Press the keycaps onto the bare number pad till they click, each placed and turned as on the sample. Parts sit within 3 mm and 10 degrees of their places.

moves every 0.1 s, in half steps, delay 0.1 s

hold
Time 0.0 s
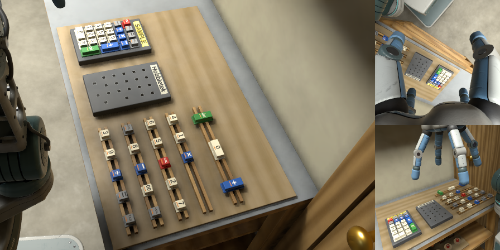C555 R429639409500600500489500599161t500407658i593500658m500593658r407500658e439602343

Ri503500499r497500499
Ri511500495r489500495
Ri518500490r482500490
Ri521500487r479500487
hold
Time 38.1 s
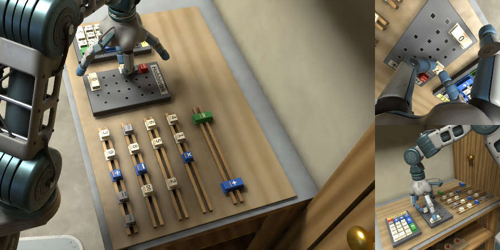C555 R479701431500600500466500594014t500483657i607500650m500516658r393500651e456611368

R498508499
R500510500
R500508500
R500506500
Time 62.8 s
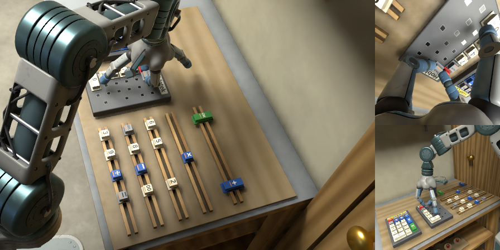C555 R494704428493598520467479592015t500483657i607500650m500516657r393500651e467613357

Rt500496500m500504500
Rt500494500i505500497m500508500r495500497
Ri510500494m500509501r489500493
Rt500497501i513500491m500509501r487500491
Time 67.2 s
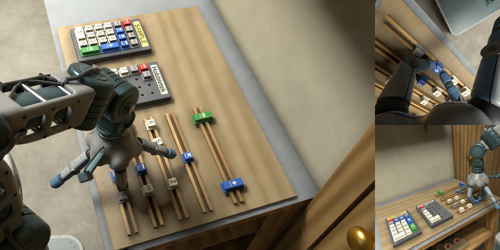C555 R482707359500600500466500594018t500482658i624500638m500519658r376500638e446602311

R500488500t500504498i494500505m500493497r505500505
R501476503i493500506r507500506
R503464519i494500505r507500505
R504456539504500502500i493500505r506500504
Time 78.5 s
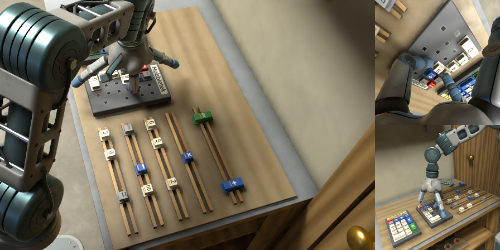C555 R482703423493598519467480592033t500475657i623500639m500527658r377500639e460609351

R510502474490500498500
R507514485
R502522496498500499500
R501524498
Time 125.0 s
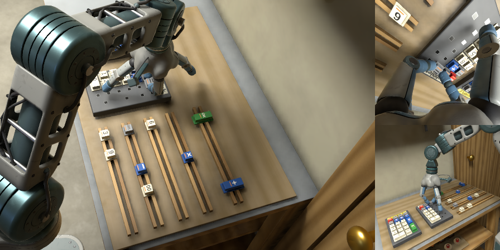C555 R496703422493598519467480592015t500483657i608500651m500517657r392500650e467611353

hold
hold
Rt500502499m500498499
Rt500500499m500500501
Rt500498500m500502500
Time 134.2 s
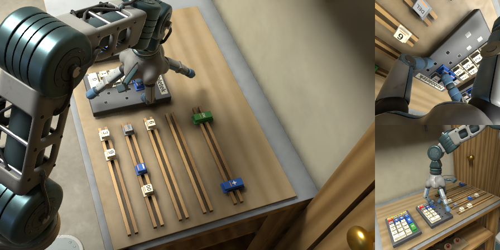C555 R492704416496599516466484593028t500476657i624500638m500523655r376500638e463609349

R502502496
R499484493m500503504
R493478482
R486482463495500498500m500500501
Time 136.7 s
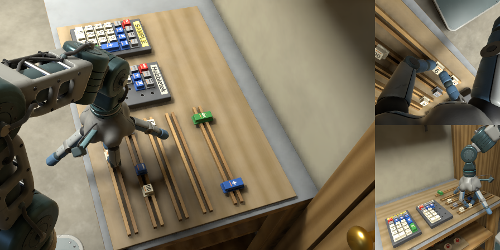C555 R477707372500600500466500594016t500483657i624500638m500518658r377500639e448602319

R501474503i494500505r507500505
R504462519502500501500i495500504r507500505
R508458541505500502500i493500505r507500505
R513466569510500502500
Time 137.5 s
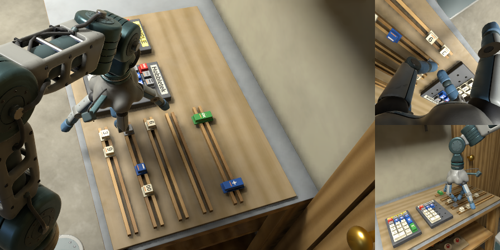C555 R480697390497600507466492594006t500487656i613500647m500512655r388500647e451602327

Ri495500504m500498499
R499500497500500500500t500488502i506500495m500513502r494500495
R496504489498500499500
R494508475496500498500
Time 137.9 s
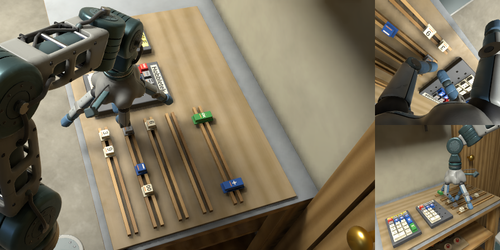C555 R480697391497600508467491594010t500485656i617500645m500513655r383500644e451602328

R490514463495500498500
R490516454495500498500
R487516450494500499500
R487516450492500499500
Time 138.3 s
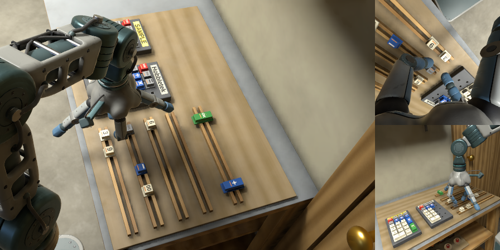C555 R479700384499600505466495594030t500476658i624500639m500524657r376500638e450602324

R489514460
R493510471496498498500
R496506479496500498500
R497504488
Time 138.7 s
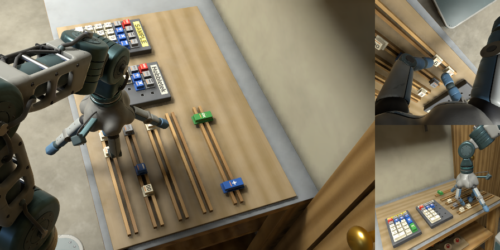C555 R477703375500600502466498594030t500475658i624500638m500525657r376500638e448602319

hold
hold
hold
R500512500t500503500m500498500
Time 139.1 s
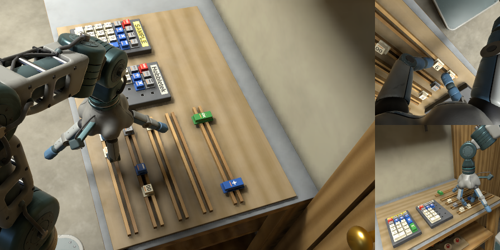C555 R476703374500600500466500594030t500475658i624500638m500525657r376500638e447602318

R500522500t500506500m500495500
R500520500
R500512500t500506499m500495500
R500506500m500495500
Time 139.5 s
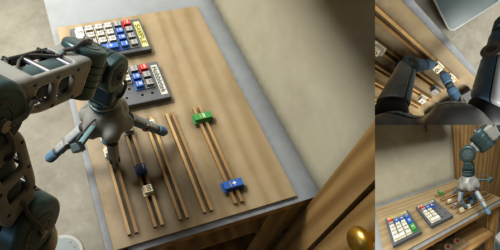C555 R476707374500600500466500594021t500481658i624500638m500520657r376500638e448602320

R500500500t500501500m500499500
R500488500t500503499i499500501m500495498r501500501
R501476503t500504498i496500504m500495497r505500504
R503462517502500501500t500505498i494500505m500494497r506500506
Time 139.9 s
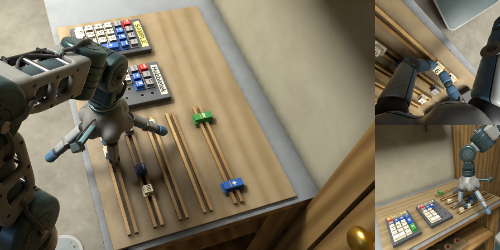C555 R476706374500600500466500594015t500484657i623500639m500518657r376500639e448602320

R507458538505500502500i494500505r507500506
R514466567509500504500i495500504r507500505
R518478587511500505500i494500505r504500503
R521490599514500504500i494500505r503500502
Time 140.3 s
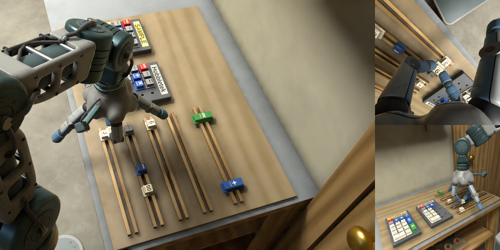C555 R478698384498600505466495594014t500484657i617500644m500518657r385500646e448602322

R521496601514500504500i496500503r505500504
R521500599514500504500i500500499
R520502597514500504500
R517506584514500504500m500495498r498500498
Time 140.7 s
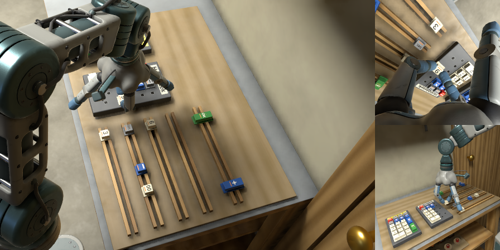C555 R482697405495599513467486593014t500484657i613500648m500518657r390500649e455604336

R513510565512500503500r496500497
R507516538
R502520514r502500501
R501514503503500499500
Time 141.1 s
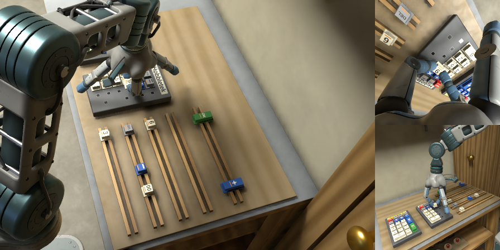C555 R484700417493598519467480592014t500485657i614500647m500518657r387500647e459607346

R501506498
Rr503500502
hold
hold
R501504498
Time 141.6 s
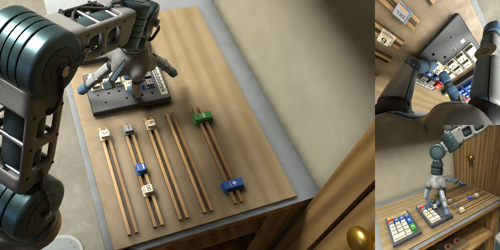C555 R484701417493598520467479592014t500485657i614500647m500518657r391500650e460607346

R501508498
R499510497
R498508499
R500504500
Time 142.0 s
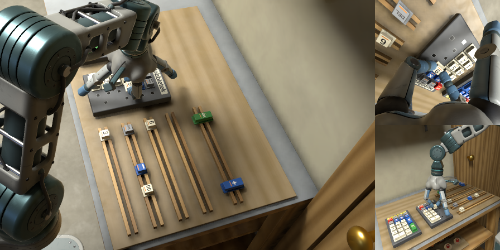C555 R484703417493598520467479592014t500485657i614500647m500518657r392500650e460607347

R500502500
hold
hold
hold
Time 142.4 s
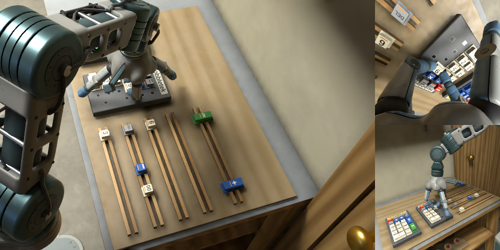C555 R484703417493598520467479592014t500485657i614500647m500518657r392500650e460607347

Rt500502499m500497499
Rt500501500m500500499
Rt500498500m500502500
Rt500495500m500504500
Rt500492500i503500498m500506500r495500497
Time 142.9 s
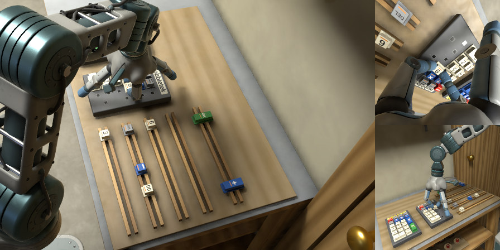C555 R484703417493598520467479592017t500484657i614500647m500519657r392500650e460607347

Rt500493500i506500495m500505500r490500493
Ri506500495r489500492
Ri506500495
R500496500i505500495r494500495
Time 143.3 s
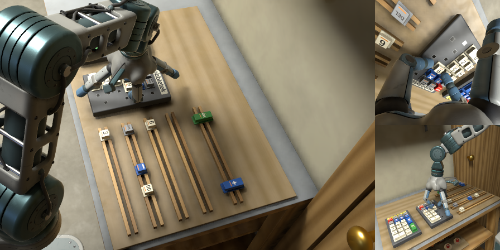C555 R484703417493598520467479592030t500476657i618500643m500524657r384500645e460607347

R501492498498500499500r495500495
R504492491495500498500
R508494477490500498500
R509502475490500498500i501500499
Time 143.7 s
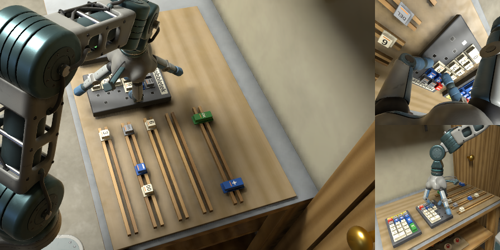C555 R485702416494598518467481592031t500475657i623500639m500525657r377500639e459607347

R505514485495500498500r499500499
R502522496
R501524498m500500501
R501526498
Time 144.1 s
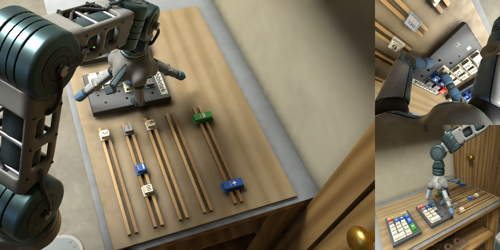C555 R486703413495599515466484593030t500475657i624500638m500524656r376500638e459607346

hold
R500512496m500503503
R501490494m500504504
R510480483492500499500m500503504
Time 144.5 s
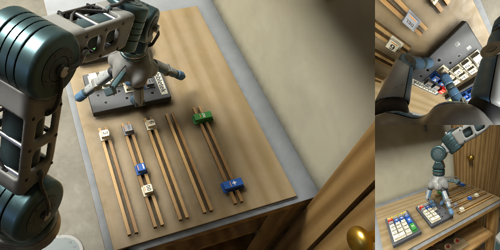C555 R486703413495599516466483593029t500475657i624500638m500523655r376500638e459607346

R526480461486500496500m500501502
R541492437483500495500m500499499
R550508422479500493500
R545514428483500495500
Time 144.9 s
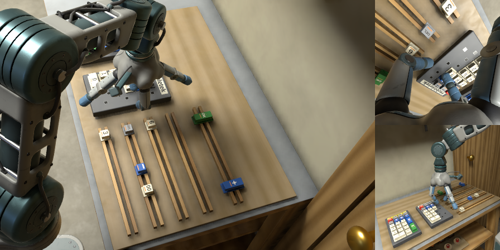C555 R491701406497600508466491594031t500475657i624500638m500526659r376500638e459606344

R532514448491500496500
R519510471
R508506488
hold
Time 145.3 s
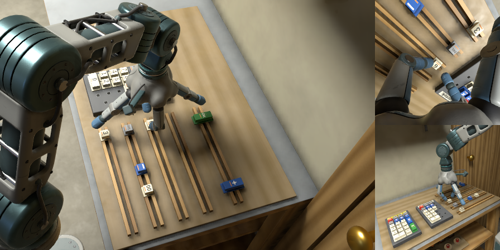C555 R498703394500600501466499594030t500475657i624500638m500525657r376500638e461606341

hold
hold
R500510500t500509500m500495500
R500520500
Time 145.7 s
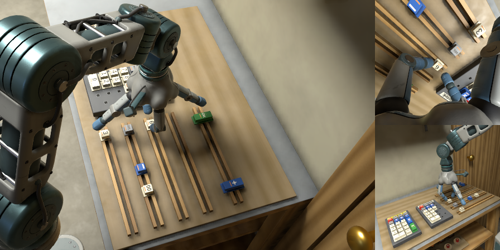C555 R498704394500600500466500594030t500476657i624500638m500525657r376500638e461606341

R500520500t500504500m500495500
R500514500t500503500m500495500
Rt500501500m500499499
R500500500t500504498i498500501m500495497r502500502
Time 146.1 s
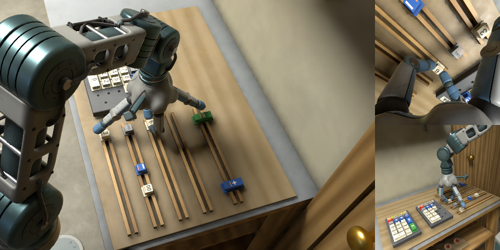C555 R498707394500600500466500594017t500483657i624500638m500519658r376500638e462607342

R500488500t500504498i495500504m500494497r505500504
R499476502i493500506r506500506
R490462513502500501500i493500505r507500505
R476456524505500502500i493500505m500495498r507500505
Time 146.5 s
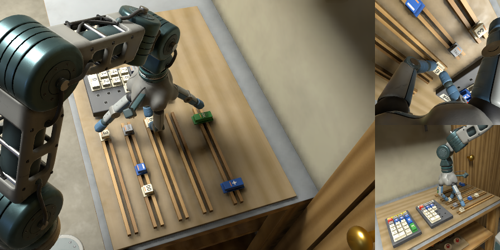C555 R498704394500600501466500594015t500484657i618500643m500518657r381500643e461606342

R459466543511500505500i493500505r506500504
R446478557517500505500r507500505
R440490565519500506500i495500503r506500504
R439498563516500507500i495500503r505500503
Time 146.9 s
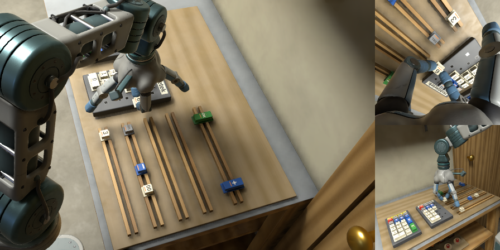C555 R489698404497600510466490594015t500484657i611500648m500518657r389500648e458605340

R448506553515500507500
R460510541513500506500
R476516524
R491522509
